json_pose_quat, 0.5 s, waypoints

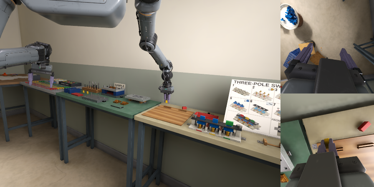R 566 -475 43, 14 -12 -98, -57 -82 2, 14. L 314 358 177, 10 20 -97, 38 -91 -15, 94. Base. Camera -573 -210 334, 98 -4 -21, -3 -100 5
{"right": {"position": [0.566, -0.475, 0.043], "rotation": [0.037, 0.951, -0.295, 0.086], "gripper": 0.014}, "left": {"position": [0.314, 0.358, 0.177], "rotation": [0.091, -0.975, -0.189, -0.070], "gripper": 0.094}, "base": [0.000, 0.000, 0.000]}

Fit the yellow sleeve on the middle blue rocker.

{"right": {"position": [0.424, -0.529, 0.072], "rotation": [0.081, 0.839, -0.535, 0.059], "gripper": 0.000}}
